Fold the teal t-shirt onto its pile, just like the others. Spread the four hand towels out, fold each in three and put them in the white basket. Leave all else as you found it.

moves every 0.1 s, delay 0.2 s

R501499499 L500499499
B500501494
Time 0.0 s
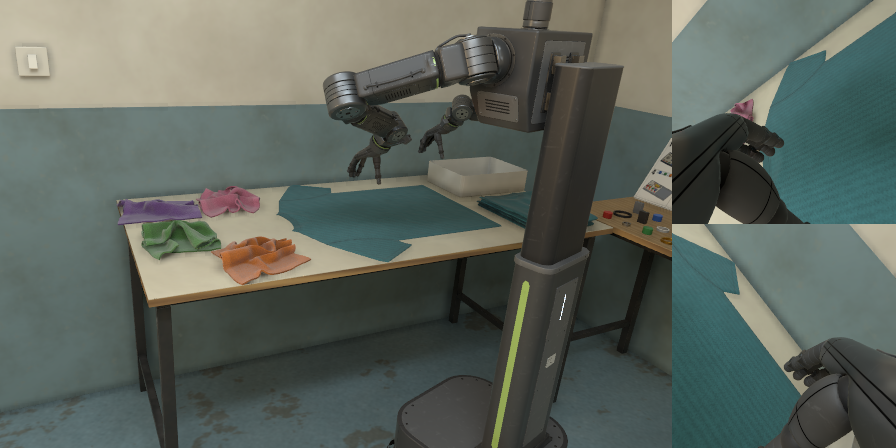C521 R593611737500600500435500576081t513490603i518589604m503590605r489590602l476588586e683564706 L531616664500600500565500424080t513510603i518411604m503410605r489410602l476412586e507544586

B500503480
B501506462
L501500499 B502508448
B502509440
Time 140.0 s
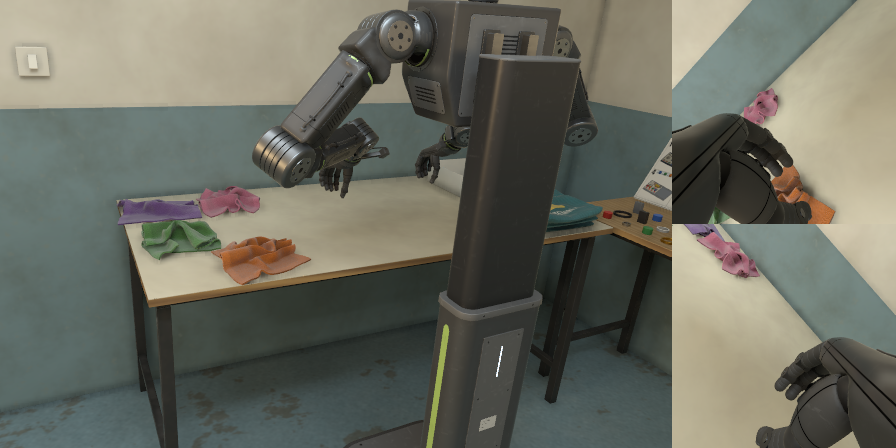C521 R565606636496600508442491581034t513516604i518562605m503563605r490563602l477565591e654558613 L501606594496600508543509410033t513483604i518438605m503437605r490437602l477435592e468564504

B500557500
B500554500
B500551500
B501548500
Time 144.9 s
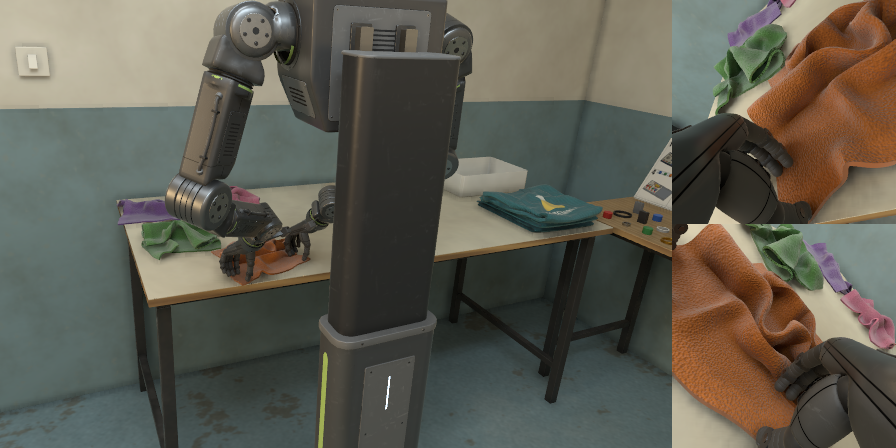C521 R481658604499600500420499560034t513516604i518562605m503563605r490563602l477565591e565577582 L447658571500600500571500430033t513483604i517438605m503438605r490437602l477435592e440581490

Rm501500501
Ri500501500
Lt500500501
hold
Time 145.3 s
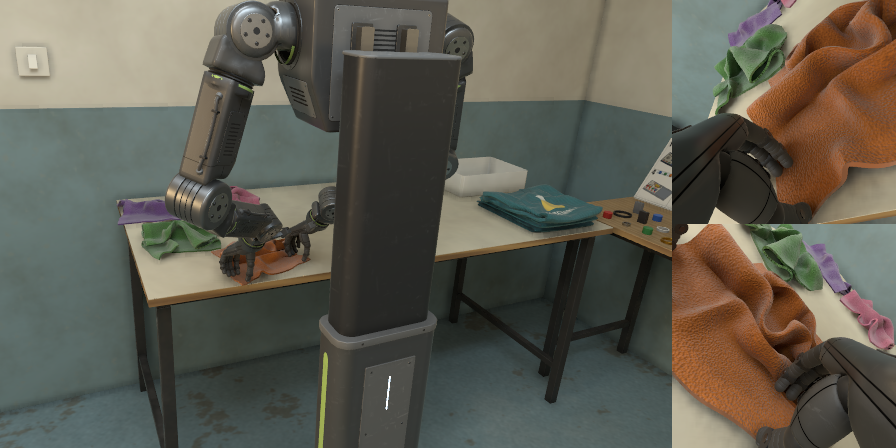C521 R481658604499600501420499560034t513516604i518562605m503562605r490563602l477565591e565577582 L447658571499600500571500430033t512484604i517438605m503438605r490437602l477435592e440581491

Rt500504501i500497501m500496501r500495500l500494500 Lt500496500i500504500m500504500r500505500l500505500
Lt500495500
Rt500505500i500496500l500494500 L500503499500500500500t500495500m500505500r500505500l500505500
Rt500506500i500494500m500496501r500495500l500495500 Lt501495500i500504500m500504500r500505500l500505500
Rt500506500i500494500m500496501l500495500 Lt501494500m500504501r500505500l500505500
Rt500505500i500495500m500496501r500496500l500495500 L500503499t501493499i500504500m500504500r500505500l500505500
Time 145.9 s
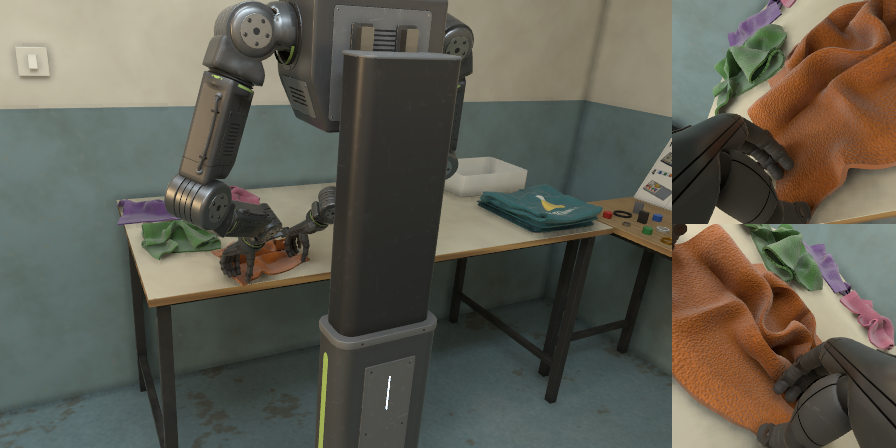C521 R481658604499600501420499560027t513520605i518558605m503560605r490558602l477558592e565577582 L447658571500600500571500430028t512483605i517441605m503442605r490442602l476440592e440581491

Rt500505500i500494500m500496501r500495500l500495500 Li500504500m500505500r500505500l500505500
Rt500506500i500494500m500496501l500495500 Lt501498499m500505500r500505500l501505500
Rt500506500i500494500m500496501r500495500l500495500 Li500504500m500504500r500505500l501505500
Rt500507499i500493499m500496500r500495500l500495500 Lm500504500r500505500l500505500
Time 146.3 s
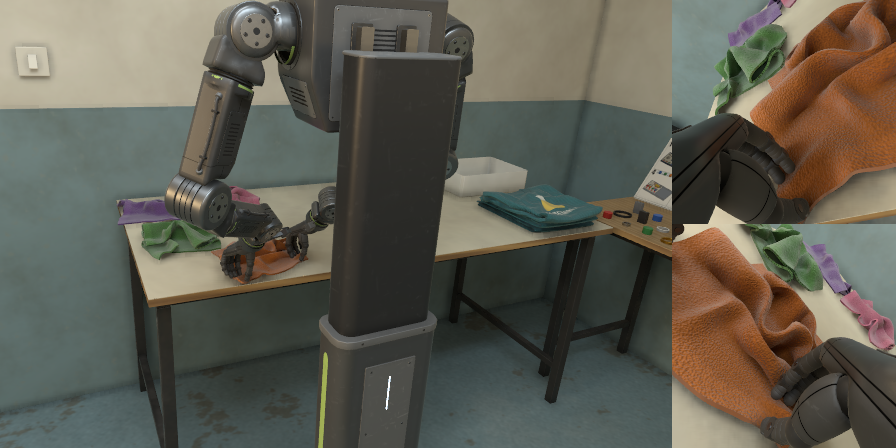C521 R481658604499600500420499559015t512525605i518551606m503555605r490552602l477552592e565577582 L447658571500600500571500430019t512478604i517446605m503448605r490449602l476447592e439581491

Rt500507499i500493499m500496500r500495500l500495500 Li500503500m500504500r500505500l500505500
Rt500507499i500494499m500497501r500495500l500495500 Li500503501m500504501r500505500l500505500
Ri500494499m500497501r500495500l500495500 Li500503501m500504501r500506500l500505500
Rt500501500i500494499m500502501r500495500l501495500 Li500504500m500505500r500506500l500505500
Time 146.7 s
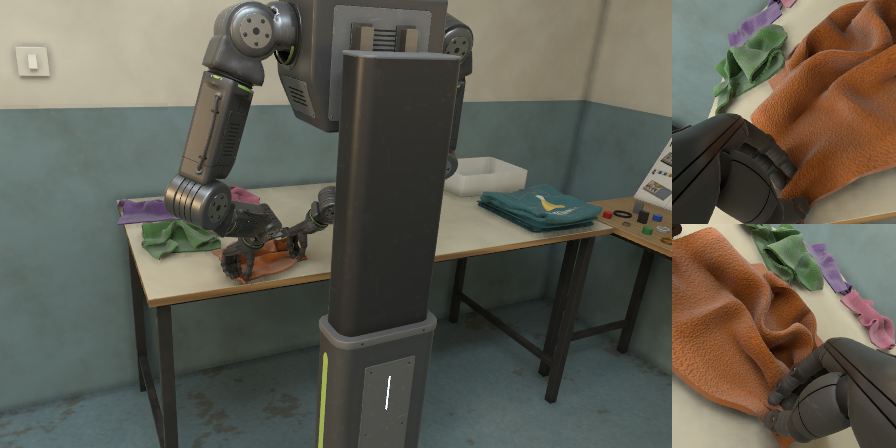C521 R481658604499600500420499559005t512531605i518545606m503550604r490546602l476546592e565577582 L447658571499600500571501430015t512479604i517449605m503453605r490455602l477453592e439581491

Rt500504499i500497499m500501500l501498500 Li501506500m500506500l500505500
Rt501512496i499494498m500498500 Li501505500m500506500
Rt502520493i499490496m500496499l500501500 Li500504500m500505500
Rt502523491i498488495m500495499 Li500504500
